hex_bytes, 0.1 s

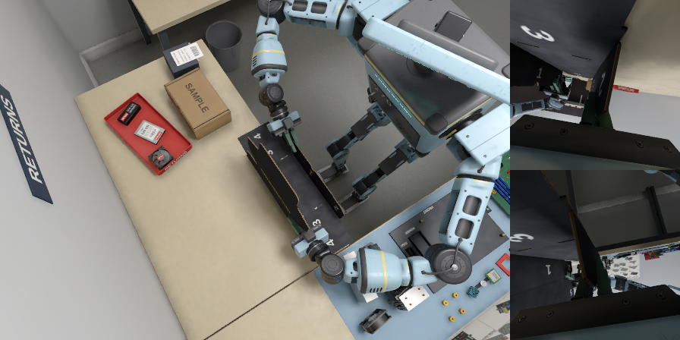R 147 1078 492, 44 47 -77, 86 3 51, 8. L 126 1072 230, -48 37 80, -86 0 -52, 2. Base. Camera 1958, 0 94 35, 100 0 0

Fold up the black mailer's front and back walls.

800800800800800800D6F800800800800800800FFF800800800
